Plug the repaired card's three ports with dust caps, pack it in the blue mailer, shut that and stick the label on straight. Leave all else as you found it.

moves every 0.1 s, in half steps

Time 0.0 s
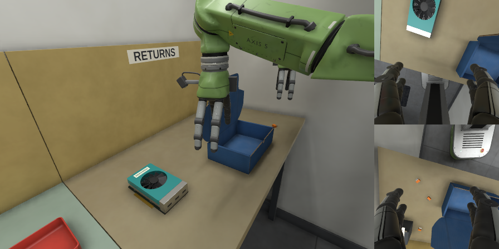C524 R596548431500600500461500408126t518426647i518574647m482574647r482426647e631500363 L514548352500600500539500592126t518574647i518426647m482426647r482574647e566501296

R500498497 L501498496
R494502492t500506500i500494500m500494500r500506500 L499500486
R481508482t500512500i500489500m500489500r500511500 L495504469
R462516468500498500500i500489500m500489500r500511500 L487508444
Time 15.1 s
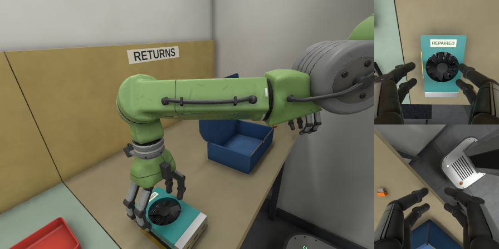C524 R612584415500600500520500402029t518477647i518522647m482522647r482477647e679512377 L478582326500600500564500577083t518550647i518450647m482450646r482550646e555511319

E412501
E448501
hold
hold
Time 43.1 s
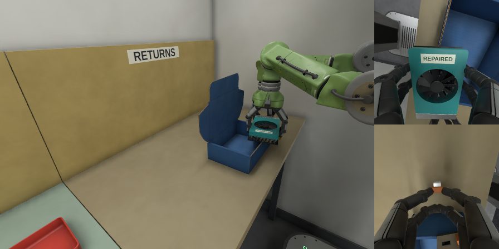C524 R583584444500600501569501428013t519488646i518517646m482506643r482496643e645516398 L568574400500600500411500546089t518554647i518449647m482449646r482554647e588523326

R517484491498600499500t500524487r500524485 Li498548490m499549489r498450491
R519484492497600501500 Li498548490m498549489r498450490
R517484494500600500500 Li498548490m498549489r498450490
R517486494500600500500 Li498548490m498549489r498450490
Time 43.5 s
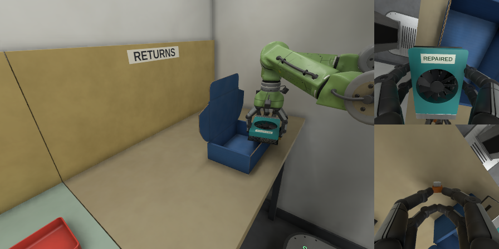C524 R586581443500600500504500400013t519488646i518517646m482506643r482496643e648517396 L568574400500600500411500546089t518554647i518449647m482449646r482554647e588523326

R517486491500600500500 Li498548490m498549490r498450491
R519484492500600500500 Li498547490m498549490r498450491
R517484494500600500500 Li498547490m498549489r498450490
R516484493498600499500 Li498548490m498549489r498450491
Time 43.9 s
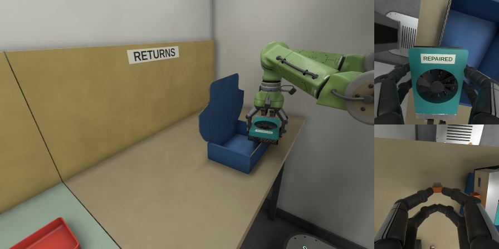C524 R590578442499600500436500423013t519488646i518517646m482506643r482496643e651518394 L568574400500600500411500546089t518554647i518449647m482449646r482554647e588523326

R516484493498600499500 Li498548490m498549489r498450491
R517484494500598500500 Li498548490m498549489r498450490
R519486492500600500500 Li498548490m498549489r498450490
R519484492500600500500 Li498548490m498549489r498450490
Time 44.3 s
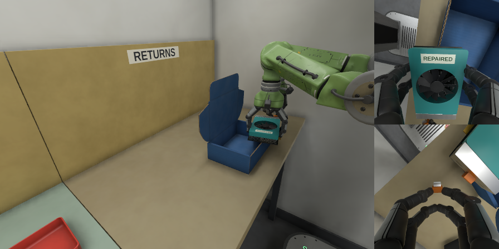C524 R593575441500600500401500485013t519488646i518517646m482506643r482496643e653519392 L568574400500600500411500546089t518554647i518449647m482449646r482554647e588523326

R517486491500596500500 Li498548490m498549489r498450491
R513488489500590500500 Li498548490m498549490r498450491
R505496480500570500500 Li498547490m498549489r498450490
R496502472500544500500 Li498548490m498549489r498450490
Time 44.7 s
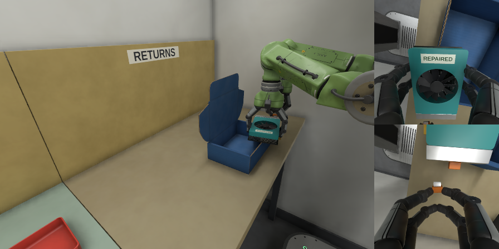C524 R595574438500600501409500541013t519488646i518517646m482506643r482496643e655521390 L568574400500600500411500546089t518554647i518449647m482449646r482554647e588523326

R491506472498520499500 Li498548490m498549489r498450491
R490504478 Lt501467497i498548490m498549489r498450491
R494502487499502502500 Li498548490m498549489r498450490
Ri501464480 Li498548490m498549489r498450490
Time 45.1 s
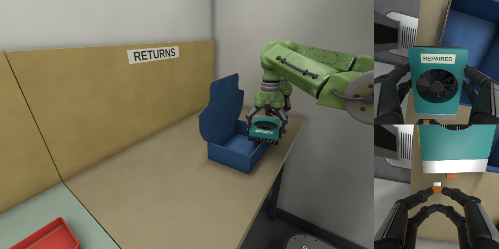C524 R593574434500600500411500546013t519488646i518517646m482506643r482496643e656521390 L568574400500600500411500546089t519554647i518449647m482449646r482554647e588523326

Ri501464480 Li498548490m498549490r498450491
Ri501464480 Li498548490m498549490r498450491
Rt500519491i501472486m500481489r500519489 L501496498i498548490m498549490r498450491
R499508506500498500500t500506498i500490497m500493497r500507497 L501490498i498548490m498549489r498450491
R494520517t500499500i500501500m500501500r500499500 L499480497i498548490m498549489r498450491
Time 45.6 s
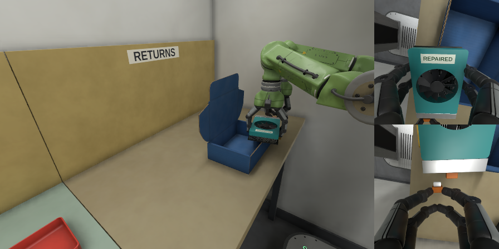C524 R593575435500600500411500546014t519487647i518517647m482506643r482496643e656521390 L568574399500600500411500546089t519554647i518449647m482449646r482554647e588523326

R489532526501498498500t500499500i500501500m500501500r500499500 L487472490500506500500i498548490m498549489r498450490
R489536531t500499500i500502500m500501500r500498500 L470468480502512501500i498548490m498549489r498450490
R490532529502498501500t500498500i500501500m500502500r500498500 L447476464502520501500i498548490m498549489r498450490
R492524521t500495499i500505499m500507500r500493500 L428484450500526500500i498548490m498549489r498450490
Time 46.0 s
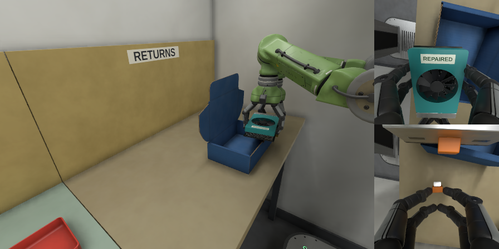C524 R591582441500600500410500545019t519485647i518520647m482508644r482493644e651523393 L562569396499600500415499553089t519554647i518449647m482449646r482554647e588522325

R495512509t500492500i500507500m500512502r500488502 L413490439500530500500i498548490m498549489r498450490
R499504502i500505499m500512502r500487502 L406494435500534500500i498548490m498549489r498450491
Rt500496500i500501500m500509502r500490502 L405498434500536500500i498548490m498549489r498450491
Ri500498500m500505501r500494501 L404498435500536500500i498548490m498549489r498450490
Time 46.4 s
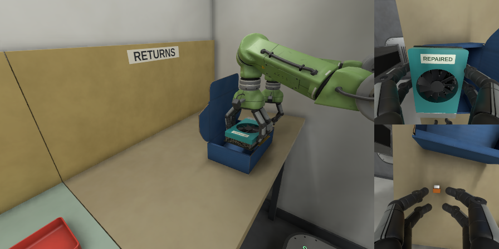C524 R590584442500600500410500544032t519477647i518525646m482520646r482481645e650523394 L543568383500600500430500572089t519554647i518449647m482449646r482554647e587521321

L404496435500534500500i498548490m498549489r498450490
Rr500498501 L405498436500534500500i498548490m498549489r498450490
L416504445501530503500i498548490m498549489r498450490
L432512454501526503500i498548490m498549489r498450491
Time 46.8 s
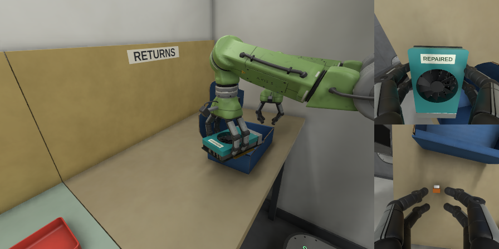C524 R590584443500600500410500544030t519477647i518523647m482522646r482477646e650523394 L524569370500600500449500586089t519554647i518449647m482449646r482554647e583519322

L456520469499518502500i498548490m498549489r498450491
L476524481i498548490m498549489r498450491
L492520493500502500500i498548490m498549489r498450490
Rm500501500 L498510499i498548490m498549489r498450490
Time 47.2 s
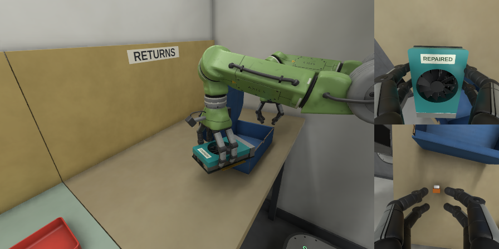C524 R590584442500600500410500544030t519477647i518523647m482522646r482477647e651523394 L517574365500600500457500590089t519554647i518449647m482449646r482554647e580520322

Li498548490m498549489r498450490
L503500499i498548490m498549489r498450491
Li498548490m498549489r498450491
Li498548490m498549490r498450491
R502500501 L501496498i498548490m498549490r498450491
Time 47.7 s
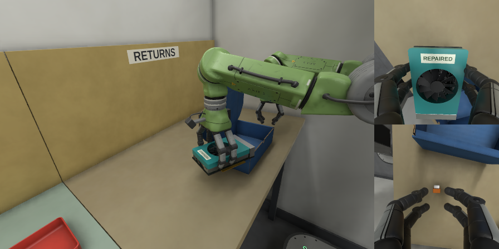C524 R590584442500600500410500544030t519477647i518523647m482523646r482477647e650523394 L517575365501600500457500590089t519554647i518449647m482449646r482554647e580520323

R506510506500502500500 L503488499i498548490m498549489r498450491
R510520511500504500500 L503478502i498548490m498549489r498450491
R513534517500506500500 L513468510501498503500i498548490m498549489r498450491
R513540522500508500500 L527466521502494501500i498548490m498549489r498450490
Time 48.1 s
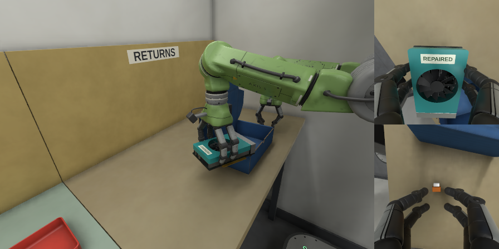C524 R592590445500600500412500547030t519477647i518523647m482523646r482477647e650524395 L518570367499600500456500590089t519554647i518449647m482449646r482554647e581519323

R511538516 L550474541500486500500i498548490m498549489r498450490
R507528509500504500500t500503500i500497500m500498500r500503500 L567486559500480500500i498548490m498549489r498450490
R503518502t500508500i500492500m500492500r500509500 L577494570501478498500i498548490m498549489r498450491
R503508499t500512500i500488500m500489500r500512500 L582496570501478498500i498548490m498549489r498450491
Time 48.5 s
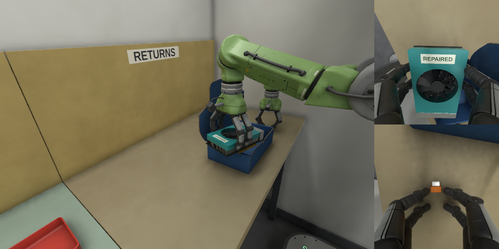C524 R593595447501600500413501550021t519482647i518519647m482519646r482481647e649525396 L532568379499600499444500583089t519554647i518449647m482449646r482554647e583519323

Rt500504499i500494498m500494499r500507498 L582496570501478498500i498548490m498549489r498450491
Rt500518492i500472487m500474488r500527487 L582496573501478498500i498548490m498549489r498450490
Rt500533479i500453467m500457469r500543468 L581496572501476498500i498548490m498549489r498450490
Rt500542468i500446452m500452455r500548455 L579496571504478498500i498548490m498549489r498450490
